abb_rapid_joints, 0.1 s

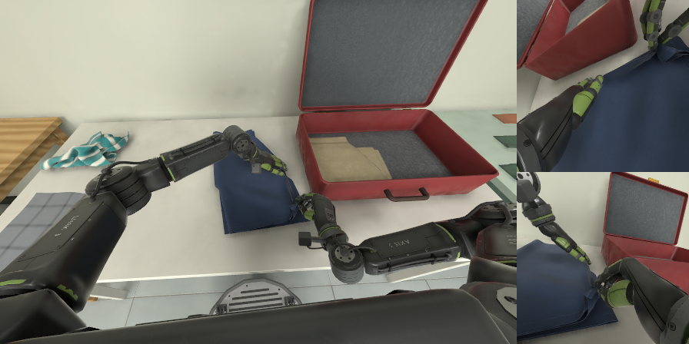R joints 49 58 -112 137 -38 -86 138, 366 -171 44, 56 33 -76, 81 -40 42, 0, tips 16 49 121, 26 58 126, 5 55 125, -13 49 121, -28 51 109. L joints 66 11 -80 72 72 -59 -11, 506 -61 17, -6 13 -99, -35 93 14, 29, tips 56 -104 74, 27 -143 97, 4 -153 102, -18 -145 98, -40 -123 86. Torso joints 372. Base. Head -6 52. Camera 97 -9 574, 62 -6 -78, -10 -100 0
T_ROB_R: MoveAbsJ [49.5,58.4,-112.3,137.1,-38.3,-85.7,138.2], vmax, fine, tool0;
T_ROB_R: g_MoveTo 0.0;
T_ROB_R: Set_thumb [16.2,49.0,120.5];
T_ROB_R: Set_index [26.3,57.6,126.1];
T_ROB_R: Set_middle [4.7,54.7,125.0];
T_ROB_R: Set_ring [-12.5,49.5,121.2];
T_ROB_R: Set_little [-27.9,51.4,109.3];
T_ROB_L: MoveAbsJ [66.3,11.0,-80.1,72.3,72.0,-58.9,-11.1], vmax, fine, tool0;
T_ROB_L: g_MoveTo 29.5;
T_ROB_L: Set_thumb [55.7,-103.7,74.2];
T_ROB_L: Set_index [26.9,-143.4,96.9];
T_ROB_L: Set_middle [3.9,-153.0,101.9];
T_ROB_L: Set_ring [-17.9,-144.8,97.7];
T_ROB_L: Set_little [-40.2,-122.9,85.6];
Set_torso [371.7];
Set_base [0.0,0.0,0.0];
Set_head [-5.6,51.6];

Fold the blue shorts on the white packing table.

T_ROB_R: MoveAbsJ [49.7,58.5,-112.0,136.9,-37.9,-85.2,138.2], vmax, fine, tool0;
T_ROB_R: Set_thumb [19.5,72.5,106.8];
T_ROB_R: Set_index [19.7,37.3,116.9];
T_ROB_R: Set_middle [4.5,46.4,120.7];
T_ROB_R: Set_ring [-12.5,50.3,121.2];
T_ROB_R: Set_little [-27.5,52.1,109.2];
T_ROB_L: MoveAbsJ [66.4,10.5,-79.9,71.0,72.4,-58.9,-12.0], vmax, fine, tool0;
T_ROB_L: g_MoveTo 29.6;
T_ROB_L: Set_index [26.8,-143.2,96.8];
T_ROB_L: Set_middle [3.9,-153.1,101.8];
T_ROB_L: Set_ring [-18.0,-144.9,97.6];
T_ROB_L: Set_little [-40.2,-123.1,85.6];
Set_base [-2.3,0.0,0.0];
Set_head [-5.4,51.6];
